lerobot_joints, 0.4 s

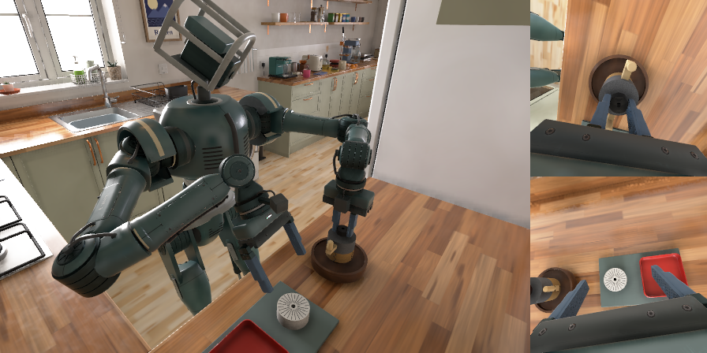R joints 69 47 -54 123 -121 98 57, 480 -181 171, 54 6 -84, 10 -99 0, 110. L joints 89 23 -82 90 -91 98 162, 480 65 120, 0 0 -100, 100 9 0, 29. Torso joints 425. Base. Camera 738 -527 596, -59 66 -47, 74 67 0
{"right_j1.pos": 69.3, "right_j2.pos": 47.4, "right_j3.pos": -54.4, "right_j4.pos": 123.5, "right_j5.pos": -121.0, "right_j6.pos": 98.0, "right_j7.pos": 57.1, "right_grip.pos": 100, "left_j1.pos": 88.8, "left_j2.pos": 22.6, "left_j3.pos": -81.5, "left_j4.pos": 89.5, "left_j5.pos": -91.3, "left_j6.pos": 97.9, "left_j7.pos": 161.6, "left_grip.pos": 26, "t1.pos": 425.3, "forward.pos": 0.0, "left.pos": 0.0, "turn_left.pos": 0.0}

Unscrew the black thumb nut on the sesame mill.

{"right_j1.pos": 69.3, "right_j2.pos": 47.4, "right_j3.pos": -54.4, "right_j4.pos": 123.5, "right_j5.pos": -121.0, "right_j6.pos": 98.0, "right_j7.pos": 57.2, "right_grip.pos": 100, "left_j1.pos": 88.6, "left_j2.pos": 23.0, "left_j3.pos": -81.4, "left_j4.pos": 90.0, "left_j5.pos": -91.4, "left_j6.pos": 97.6, "left_j7.pos": 163.7, "left_grip.pos": 35, "t1.pos": 425.3, "forward.pos": -0.2, "left.pos": 0.0, "turn_left.pos": 0.0}
